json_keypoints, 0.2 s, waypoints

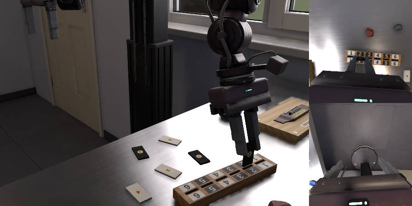R 373 47 220, 0 0 -100, 0 -100 0, 110. L 316 656 65, 9 33 -94, 96 -28 0, 24. Camera 808 869 365, -68 -62 -38, -67 74 -1
{"right": {"points": [372.8, 46.9, 339.6, 372.7, 111.7, 219.6, 372.8, -18.3, 219.7]}, "left": {"points": [305.0, 617.0, 177.7, 336.9, 650.0, 64.7, 294.8, 662.2, 64.8]}}

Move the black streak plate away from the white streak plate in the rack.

{"right": {"points": [372.7, 46.5, 339.6, 372.7, 111.5, 219.6, 372.7, -18.5, 219.6]}, "left": {"points": [303.9, 617.2, 176.2, 330.6, 652.0, 63.2, 299.1, 661.0, 63.3]}}
